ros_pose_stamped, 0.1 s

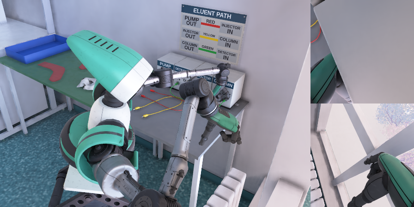R 422 -200 1131, 0 0 -100, 100 0 0, 72, tips 15 -12 123, 15 105 124, 6 44 78, -10 40 69, -22 39 65. L 670 494 855, 58 -18 -80, 65 -50 58, 0, tips 14 -36 105, 18 -57 109, 7 -45 62, -10 -43 56, -22 -41 51. Base. Camera 172 -855 1677, 6 85 -52, 100 -6 2
right_pose: {position: {x: 0.4223, y: -0.2002, z: 1.1312}, orientation: {x: 0.707, y: 0.707, z: 0.000, w: 0.000}}
right_gripper: {position: 0.0718}
right_thumb: {thumb_x: 0.0152, thumb_y: -0.0122, thumb_z: 0.1230}
right_index: {index_x: 0.0150, index_y: 0.1054, index_z: 0.1237}
right_middle: {middle_x: 0.0061, middle_y: 0.0439, middle_z: 0.0781}
right_ring: {ring_x: -0.0102, ring_y: 0.0402, ring_z: 0.0692}
right_little: {little_x: -0.0216, little_y: 0.0386, little_z: 0.0646}
left_pose: {position: {x: 0.6702, y: 0.4939, z: 0.8547}, orientation: {x: 0.836, y: 0.448, z: 0.223, w: 0.226}}
left_gripper: {position: 0.0000}
left_thumb: {thumb_x: 0.0141, thumb_y: -0.0363, thumb_z: 0.1055}
left_index: {index_x: 0.0182, index_y: -0.0571, index_z: 0.1092}
left_middle: {middle_x: 0.0066, middle_y: -0.0447, middle_z: 0.0624}
left_ring: {ring_x: -0.0101, ring_y: -0.0432, ring_z: 0.0556}
left_little: {little_x: -0.0219, little_y: -0.0413, little_z: 0.0511}
base: {forward: 0.0000, left: 0.0000, turn_left: 0.000}

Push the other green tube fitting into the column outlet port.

right_pose: {position: {x: 0.4232, y: -0.1993, z: 1.1309}, orientation: {x: 0.707, y: 0.707, z: 0.000, w: 0.000}}
right_gripper: {position: 0.0716}
right_thumb: {thumb_x: 0.0149, thumb_y: -0.0120, thumb_z: 0.1231}
right_index: {index_x: 0.0148, index_y: 0.1057, index_z: 0.1242}
right_middle: {middle_x: 0.0061, middle_y: 0.0433, middle_z: 0.0742}
right_ring: {ring_x: -0.0102, ring_y: 0.0402, ring_z: 0.0672}
right_little: {little_x: -0.0202, little_y: 0.0382, little_z: 0.0630}
left_pose: {position: {x: 0.6725, y: 0.4972, z: 0.8563}, orientation: {x: 0.836, y: 0.447, z: 0.224, w: 0.227}}
left_thumb: {thumb_x: 0.0210, thumb_y: -0.0574, thumb_z: 0.0914}
left_index: {index_x: 0.0246, index_y: -0.0343, index_z: 0.0904}
left_middle: {middle_x: 0.0066, middle_y: -0.0448, middle_z: 0.0623}
left_ring: {ring_x: -0.0103, ring_y: -0.0435, ring_z: 0.0553}
left_little: {little_x: -0.0212, little_y: -0.0404, little_z: 0.0518}
